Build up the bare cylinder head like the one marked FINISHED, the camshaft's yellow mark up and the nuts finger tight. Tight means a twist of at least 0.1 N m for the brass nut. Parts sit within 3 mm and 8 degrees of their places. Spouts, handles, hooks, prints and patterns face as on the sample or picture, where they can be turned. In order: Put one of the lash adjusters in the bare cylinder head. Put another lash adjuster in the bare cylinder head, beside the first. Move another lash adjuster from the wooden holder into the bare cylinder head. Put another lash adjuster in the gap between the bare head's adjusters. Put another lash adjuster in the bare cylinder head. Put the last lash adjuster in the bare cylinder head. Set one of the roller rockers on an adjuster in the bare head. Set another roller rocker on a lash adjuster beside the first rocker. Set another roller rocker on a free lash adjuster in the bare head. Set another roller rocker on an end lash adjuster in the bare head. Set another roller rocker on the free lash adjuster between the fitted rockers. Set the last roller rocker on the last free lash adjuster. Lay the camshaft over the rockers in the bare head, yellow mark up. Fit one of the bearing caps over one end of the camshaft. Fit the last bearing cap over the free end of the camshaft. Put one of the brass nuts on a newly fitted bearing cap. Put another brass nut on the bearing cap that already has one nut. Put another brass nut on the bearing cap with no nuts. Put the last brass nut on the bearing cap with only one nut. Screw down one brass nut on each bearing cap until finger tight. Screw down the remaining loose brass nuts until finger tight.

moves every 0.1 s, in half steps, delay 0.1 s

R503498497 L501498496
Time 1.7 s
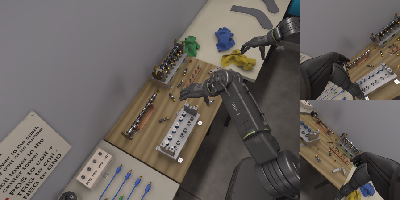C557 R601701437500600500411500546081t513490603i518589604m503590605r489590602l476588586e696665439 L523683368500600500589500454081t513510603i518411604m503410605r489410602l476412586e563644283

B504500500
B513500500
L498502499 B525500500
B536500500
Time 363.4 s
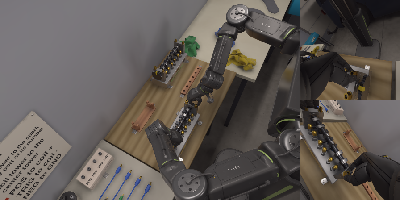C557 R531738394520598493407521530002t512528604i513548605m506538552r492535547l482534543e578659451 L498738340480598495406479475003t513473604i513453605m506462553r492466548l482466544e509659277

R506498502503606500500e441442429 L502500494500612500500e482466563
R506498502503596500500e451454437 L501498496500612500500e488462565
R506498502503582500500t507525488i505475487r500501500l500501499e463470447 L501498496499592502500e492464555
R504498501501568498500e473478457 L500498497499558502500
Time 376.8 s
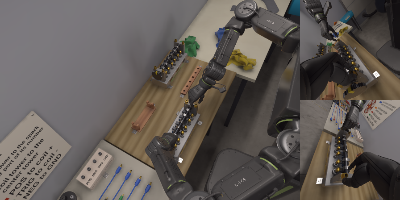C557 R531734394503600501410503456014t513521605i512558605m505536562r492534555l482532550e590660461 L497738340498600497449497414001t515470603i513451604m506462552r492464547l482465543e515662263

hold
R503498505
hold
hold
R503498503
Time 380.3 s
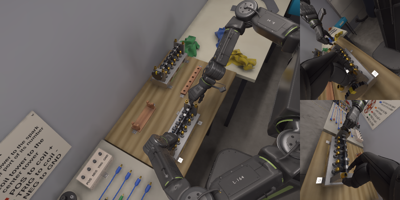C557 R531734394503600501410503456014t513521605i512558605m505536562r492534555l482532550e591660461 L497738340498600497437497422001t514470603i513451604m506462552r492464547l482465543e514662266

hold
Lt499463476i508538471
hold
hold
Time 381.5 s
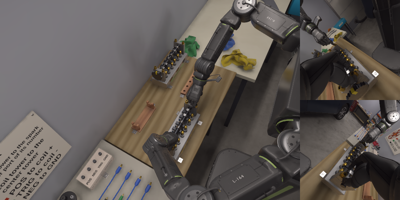C557 R531734394502600505455505411014t513521605i512558605m505536562r492534555l482532550e585651457 L498737340498600497436497424007t514474604i513448604m506462552r492464547l482465543e513661266

R506506499496442502500 L502482501t498505501i499496501r500502506l501502505
R504512498 L501484498t499501501m499500505l500501502
R503516500 Lm500500502r500500503l501502503
R503512500 Lm500500502r500500502l500501502
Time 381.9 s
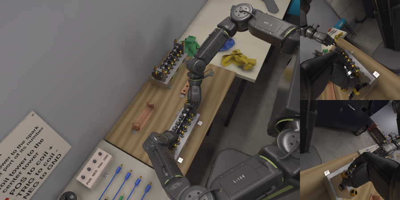C557 R531735394500600503492503400014t513521605i512558605m505536562r492534555l482532550e585661457 L498735340498600497436497424015t512480604i512442605m506463558r492466552l482466547e514661266

Lm500500502
Lr500500502l500500501
Ll500500501
R503500500 L503498500m500500502
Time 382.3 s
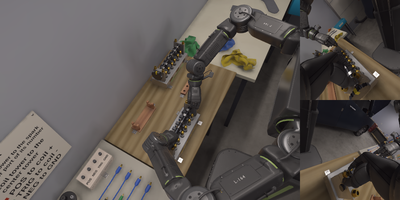C557 R531737394500600503493503400014t513521605i512558605m505536562r492534555l482532550e585663456 L498734340498600497436497424014t512479605i512442605m505463561r492466555l482468549e514660266

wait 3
R503502500501512498500t500506500i500496500
R500504500501522498500
R500504500501520498500
Rt500505500i500496500
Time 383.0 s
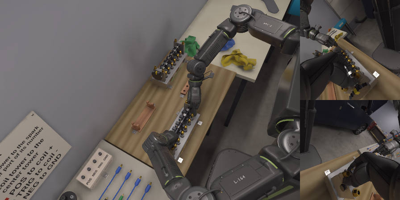C557 R531738394501600504487504401009t513524605i512556605m505536562r492534555l482532550e585662457 L498734340498600497436497424014t512479605i512442605m505463562r492466555l482468550e514660265

Rt500505500i500496500
R503500500499504502500t500501500
R503498500499514502500i500496500e503492503
R501498498500526500500i500496500
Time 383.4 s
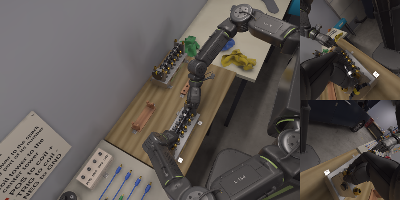C557 R531738394501600504482504402004t513527605i513552605m505536562r492534555l482532550e585662457 L498734340498600497436497424014t512479605i512442605m505463562r492466555l482468550e514660265

R500498500500534500500i501495500
R502500501500538500500t501510497i501493498e497470500
R502498501500538500500t503528488i504478489m500500498r500500498l501501499
R502498501500536500500t506540476i508465476m500500497l501501498e498472499 Le500506500
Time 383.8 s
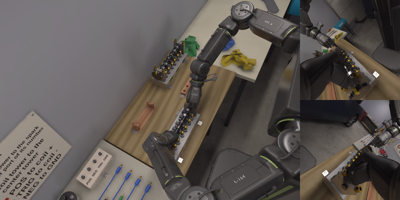C557 R531738394502600504465504406004t512527605i513549606m505536562r492534555l482532550e585658457 L498734340498600497436497424014t512479605i512442605m505463562r492466555l482468550e514660266

R502498501500530500500t508542472i509463471r500500497
R502498501500522500500t509542472i508463471m500500497l501500498e503496503
R502498501500514500500m500500497r500500498l500500498
R502498501500510500500i508463472r500500498
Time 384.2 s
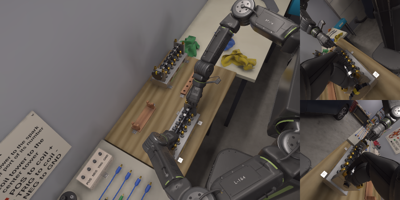C557 R531738394503600503448504415000t509530604i514548605m506536559r492534553l483533548e585654457 L498734340498600497436497424014t512479605i512442605m505463562r492466555l482468550e514661265

R500498503500508500500m500500497r500500498l500500498
R499498502502506501500
R499498502502506501500t512540473m500500498r500500498l500500498
R499498502502506501500
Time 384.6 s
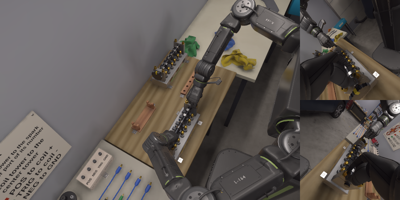C557 R531738394503600503444504417000t509531604i514548605m506537555r492534551l482533545e585654457 L498734340498600497436497424014t512479605i512442605m505463562r492466555l482468550e514661265

R500498503500506500500t513540473m500501498r500500498l500501498
hold
R502498501500504500500
Ri508463472r499501499l500501499
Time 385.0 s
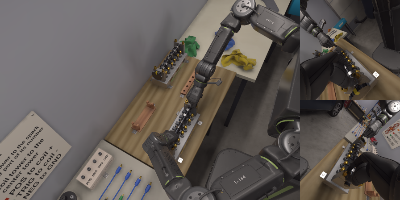C557 R531738394503600503441504419000t509531604i515548605m506537553r492534549l482534543e585653457 L498734340498600497436497424014t512479605i512442605m505463562r492466555l482468550e514661266

hold
R500498500502502501500t514540472
hold
Ri509463473r500501499
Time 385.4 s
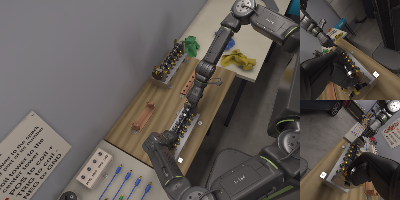C557 R531738394503600503440504420000t509530604i515548605m506538553r491534548l482535543e585653457 L498734340498600497436497424014t512479605i512442605m505463562r492466555l482468550e514661265

hold
hold
Rt515541472r500501500
R500498503500502500500
hold
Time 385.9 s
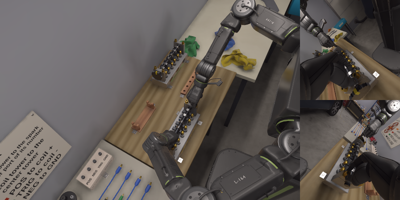C557 R531738394503600503440504420000t509530604i514548605m506538553r491535547l482535543e585653457 L498734340498600497436497424014t512479605i512442605m505463562r492466555l482468550e514661266

hold
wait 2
Rt515541471i509463474
hold
hold
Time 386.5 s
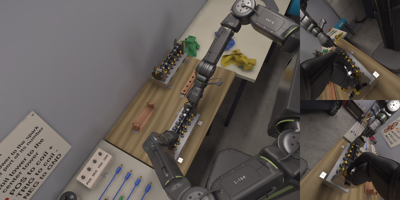C557 R531738394503600503439504421000t509530604i514548605m506538553r492536547l482535543e585653457 L498734340498600497436497424014t512479605i512442605m505463562r492466555l482468550e514661265

hold
hold
R500498500500502500500
Rt516541471i510463473
hold
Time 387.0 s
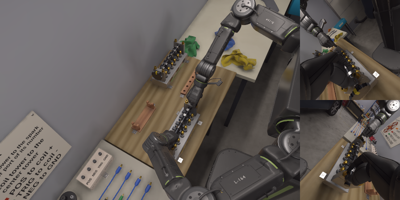C557 R531738394503600502439504421000t510530604i514549605m506538553r492536547l482535543e586653457 L498734340498600497436497424014t512479605i512442605m505463562r492466555l482468550e514661265

hold
hold
R503498500
R510498490500500500500t503539473i509465474
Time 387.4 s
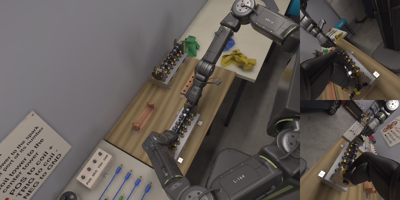C557 R529738396503600503438504421000t518532604i514545604m506538553r492536547l482535543e586653458 L497734341498600497436497424014t512479605i512442605m505463562r492466555l482468550e514661265

hold
Rt498535476i504485488
Rt498533477
Rt495527481i503486489
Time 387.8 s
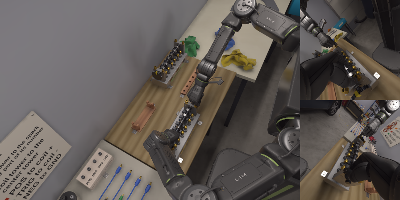C557 R532738395502600502438503421000t525547597i517529596m506538553r492536547l482535543e586653458 L499734340498600497436496424014t512479605i512442605m505463562r492466555l482468550e514660265

R496502502t490475509i496525509m500499509r500498508l501498508
Rt488471509i495531509
R503502505i495535509
Ri496528509r500500502l500500502
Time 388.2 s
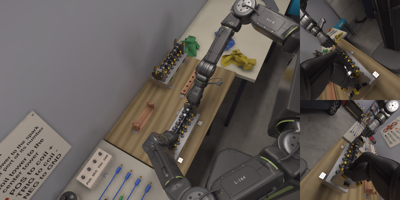C557 R531737394503600503438504421000t525540600i516534597m506536561r492534554l483533549e586652457 L498734340498600497436497424014t512479605i512442605m505463562r492466555l482468550e514661265

Rt490483504i495530508r500500501
Rt496493501i495531508
R497506497t497498501i495535508
Rt498500500i495537506
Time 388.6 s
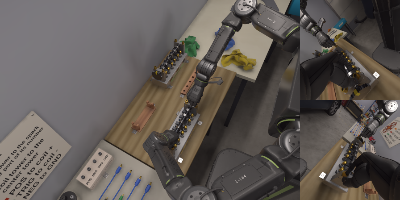C557 R531736394502600503438504421006t514521604i515542600m506537562r492534555l482533550e586652458 L498734340498600497436497424014t512479605i512442605m505463562r492466555l482468550e513661266

R498504499i495539505
R498500496i495541504
R497496495i495541502
R498492490i495541501
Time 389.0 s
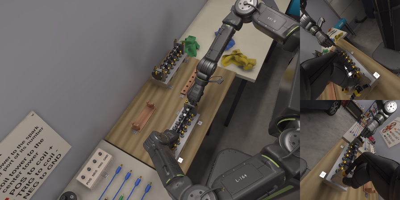C557 R531735395502600503438503421008t513522604i514547603m506537562r492534555l482533550e586652458 L498734341498600497436496424014t512479605i512442605m505463562r492466555l482468550e513661266

R499492489i495540499 L498500496
Ri500497500
R507496498i503477502
R507506501i503474502
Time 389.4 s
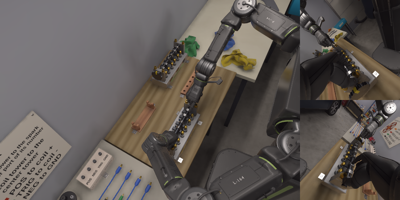C557 R530734394503600503438504421024t513521604i510579605m506537562r492534555l482533550e586651458 L497734340498600497436497423014t512479605i512442605m505463562r492466555l482468550e514661265

R506512502
R503516500i501493499
R501514498
hold
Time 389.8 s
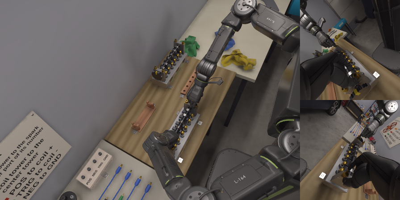C557 R531736394503600503438504421014t513521604i513558606m506537562r492534555l482533550e586652458 L498734340498600497436497424014t512479605i512442605m505463562r492466555l482468550e514661265

hold
hold
R504500501t500501500i500498500
R503504503t500503500i500496500
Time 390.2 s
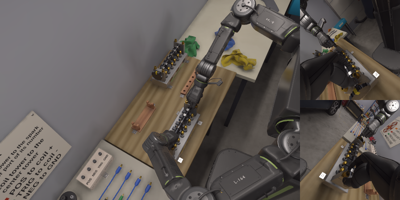C557 R531737394503600503438504421013t513522604i513558605m506537562r492534555l482533550e586653458 L498734340498600497436497424014t512479605i512442605m505463562r492466555l482468550e514661265

R503504503500500503500
Rt500504500i500496500
Rt500503500i500496500
R504500498500500500500t500503500i500496500
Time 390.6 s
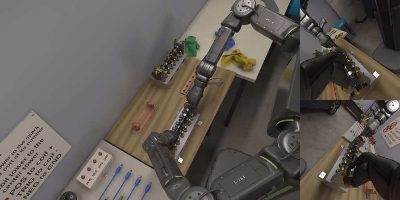C557 R531738394502600503438503421008t513525604i513554605m506537562r492534555l482533550e586653458 L498734340498600497436497424014t512479605i512442605m505463562r492466555l482468550e514661265

R503500500500502500500t500503500i500495500
Rt500503500i500498500
R502498501500504500500t500506498i501492497
Rt503523490i505476488m500500498r500500498l500500498
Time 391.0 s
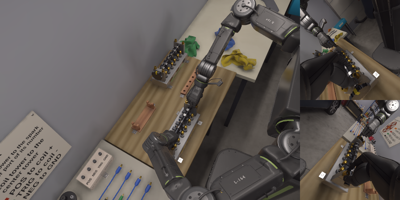C557 R531738394502600503438503422004t513527604i513551606m506537562r492534555l482533550e586653458 L498734340498600497436497424014t512479605i512442605m505463562r492466555l482468550e514661265

Rt505536479i508464476m500500497
R503498500500502500500t506539475i509462472r500500497
Rm500500497l501500498
R512500494500502500500t508528480i508466474m500500497r500500498
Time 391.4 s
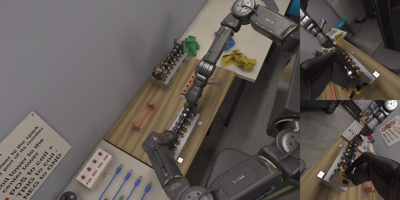C557 R529738395502600502436503423000t509545597i514543603m506537559r492534553l482533548e586653458 L497734340498600497436497424014t512479605i512442605m505463562r492466555l482468550e514661265

R518498499500502500500t508517488i507470477r500500498l501500498
R520496501500502500500m500500498r500500498l500500498
Rt509518488i507471477m500500498r500500498l500500498
Ri507470476r500500498l500500498
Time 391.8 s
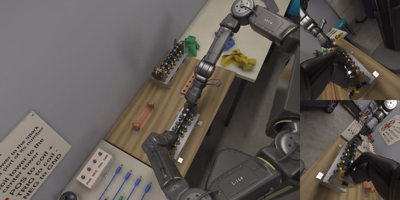C557 R529738394501600503435503424000t508548595i515541602m505538557r492534551l483533546e586654458 L497734340498600497436497424014t512479605i512442605m505463562r492466555l482468550e514660265

Rm500500498r500500498
Rm500500498r500501498l500501498
Rt509514490i507472479m500500498r500501498
R507498501500500500500t507508495i505478487m500500498r500501498l500501498
Rt506501499i504485493m500500498r500501498
Rt505494502i503493498m500500498r500501498l500501498
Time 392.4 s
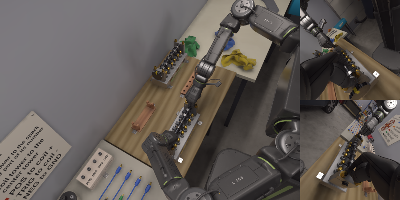C557 R528738394502600503435503424000t508548596i515541603m505540556r492534548l482534543e586654458 L497734340498600497436497424014t512479605i512442605m505463562r492466555l482468550e514660265

R510498500t504487504i501501502m500500498r500501498
Rt504486504i501503502m500499499r499501500l500501500
Ri499501501l500500501
Rt502489503i499503501m500498502r500500503l500500503
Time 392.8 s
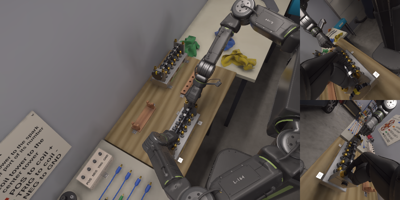C557 R529737394501600503435503424000t509540599i516545606m505540554r492535545l482535541e586654458 L497734340498600497436497424014t512479605i512442605m505463562r492466555l482468550e514660265

R508498499t503487503i499509501m500499504r500499506l501498506
Rt503487503i498511500m500499506r500498508l501498507
Rt504489502i498510499m500500505
Rt502494501m500499504
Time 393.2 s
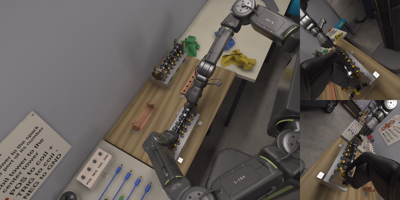C557 R529737394502600503435503424007t510525602i515552607m505538557r492534551l482533547e586654458 L498734340498600497436497424014t512479605i512442605m505463562r492466555l482468550e514661265

Rt501498501m500499503r500500502l500500501
Rt500500501i499501500
hold
R503498500t500501501
R503494500i499499499
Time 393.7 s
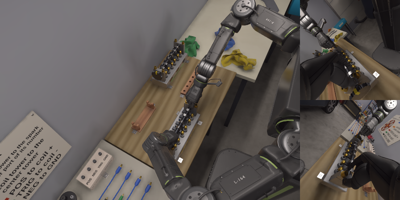C557 R529737394502600503435503424015t512520604i513558606m505537562r492534555l482533550e586654458 L498734340498600497436497424014t512479605i512442605m505463562r492466555l482468550e514661265

R503490500
R506486499
R513484497
R518484497498492499500
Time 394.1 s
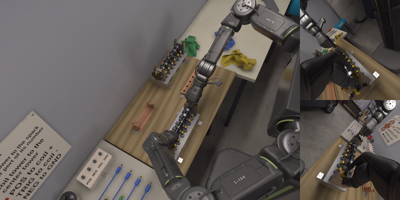C557 R529736394502600503435503424014t512521605i512557605m505537562r492534556l482533550e586653458 L498734340498600497436497424014t512479605i512442605m505463562r492466555l482468550e514661265

R515490497501466498500e505510504 Le499500502
R510496498501438498500e506548505
R507500498500430500500e509570505
R506506499497450500500 Le499498502
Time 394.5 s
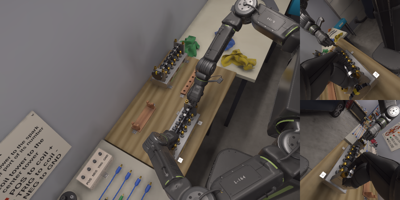C557 R531734394502600504448505415014t512521605i512557605m505537562r492534556l482533550e587654459 L498734340498600497436497424014t512479605i512442605m505463562r492466555l482468550e514661265

R506512499e501534498
R504516498e494514495 Le500506500
R501510498
R503508500
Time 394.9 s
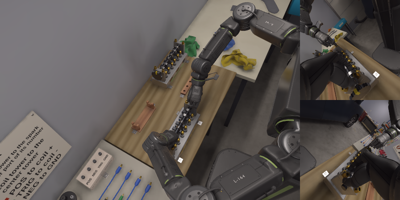C557 R532736394501600503468503405014t512521605i512557605m505537562r492534556l482533550e588662459 L498734340498600497436497424014t512479605i512442605m505463562r492466555l482468550e513660266

hold
hold
hold
R500502500t500503500
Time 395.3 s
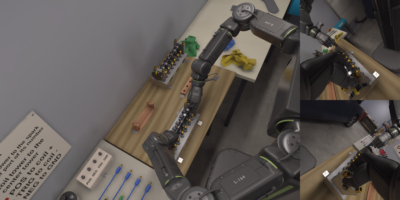C557 R532737394501600503468504405014t512521605i512557605m505537562r492534556l482533550e588662459 L498734340498600497436497424014t512479605i512442605m505463562r492466555l482468550e514660265

R497504500t500506500i500496501
R497504500
Rt500506500i500495500
Rt500506500i501493500
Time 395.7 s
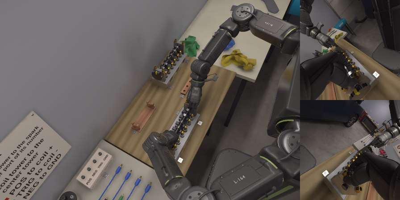C557 R531738394501600503468504405007t512526605i512554606m505537562r492534556l482533550e587663459 L498734340498600497436497424014t512479605i512442605m505463562r492466555l482468550e514660265

Rt500502500i501493500
R502498501499510502500t500500499i501494500
R500498500499520502500t501510497i501491497
R500500500498528499500t503528488i505475487m500500498r500500498l500500499
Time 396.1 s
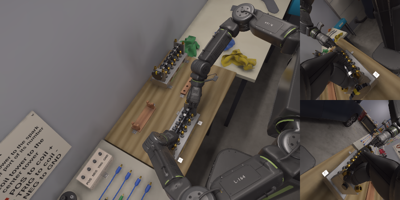C557 R531738394501600503465503406004t512527605i513550606m505537562r492534556l482533550e588662459 L498734340498600497436497424014t512479605i512442605m505463562r492466555l482468550e514660265

R502500501500530500500t506541477i508464475m500500497l500500498
R502498501500526500500t508544471i510461470r500500497l501500498
R502498501500520500500m500500497l501500498
R502498501500514500500m500500497r500500498l501501498
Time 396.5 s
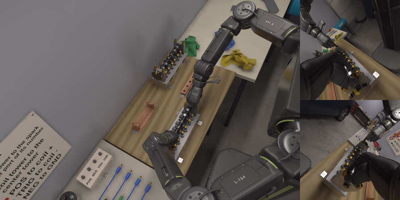C557 R531738394502600503450503413000t511529604i514548605m505537560r492534553l482533548e588660459 L498734340498600497436497424014t512479605i512442605m505463562r492466555l482468550e514660266

R500498500500510500500r500500498
R500498500500508500500m500500497r500500498l500500498e494488498
R500498500500506500500e497490497
R500498500500506500500m500500498r500500498l500500498
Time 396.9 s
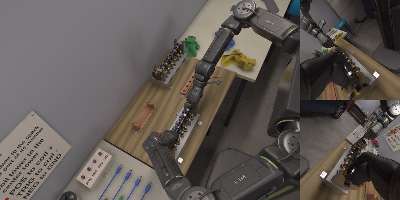C557 R531738394502600502445503417000t510530604i514549605m505537556r492534551l482534546e588659459 L498734340498600497436497424014t512479605i512442605m505463562r492466555l482468550e514661266

R500498500500506500500m500500498r500500498
R500498500502506501500
hold
R500498500502504501500t512541472m500501498r500501499l500501499
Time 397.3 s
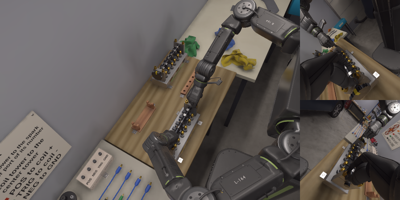C557 R531738394502600502442503419000t509530604i514548605m505537554r492533549l482534544e588658459 L498734340498600497436497424014t512479605i512442605m505463562r492466555l482468550e514661265

hold
R499498502500502500500
hold
Rr500501499
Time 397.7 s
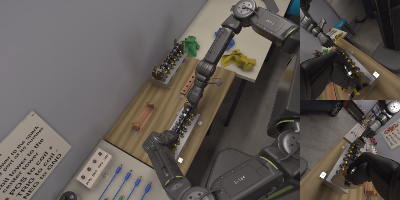C557 R531738394502600502441503419000t510530604i514548605m505538552r492534548l482535543e588657459 L498734340498600497436497424014t512479605i512442605m505463562r492466555l482468550e514661265

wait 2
R500498500500502500500
R500498500500504500500
hold
R500498500502504501500
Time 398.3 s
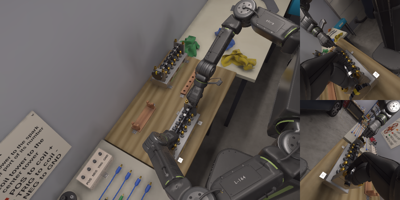C557 R531738394502600502440503420000t510530604i514548605m505538552r492535547l482535543e588657459 L498734340498600497436497424014t512479605i512442605m505463562r492466555l482468550e514661265

Rt513542471r499501499
hold
R499498502500502500500
hold
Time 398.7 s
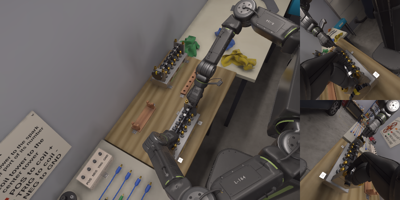C557 R531738394502600502439503421000t510530604i514548605m505538552r491536547l482535543e588657459 L498734340498600497436497424014t512479605i512442605m505463562r492466555l482468550e514661265

R500498500500504500500
hold
hold
hold
